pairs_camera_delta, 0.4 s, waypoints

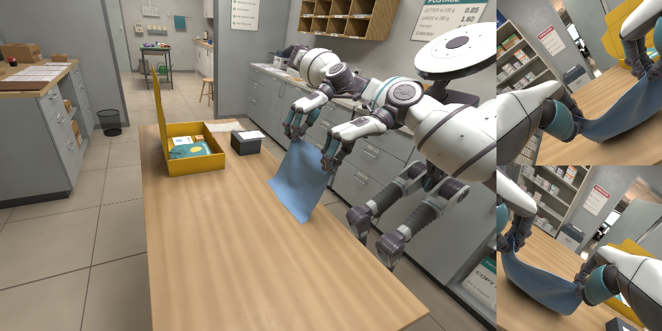R 168 -103 826, -27 87 41, -86 -3 -51, 0, tips 21 58 150, 33 68 155, 6 66 153. L 240 2 682, -28 86 42, 89 6 45, 0, tips 20 -52 152, 30 -65 155, 5 -63 153. Base. Camera 525, 7 -85 -52

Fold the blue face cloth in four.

R: position x=-6 y=-29 z=-22 rotation rx=+1.0 ry=+0.7 rz=-1.2 thumb thumb_x=+4 thumb_y=+27 thumb_z=-15 index index_x=-4 index_y=-25 index_z=-12 middle middle_x=+0 middle_y=-10 middle_z=-5 | L: position x=-6 y=-31 z=-23 rotation rx=+0.7 ry=+0.9 rz=-1.3 grip=+1 thumb thumb_x=+6 thumb_y=-32 thumb_z=-16 index index_x=-1 index_y=+26 index_z=-13 middle middle_x=+1 middle_y=+11 middle_z=-6 | base forward=+0 left=+0 turn_left=+0.0
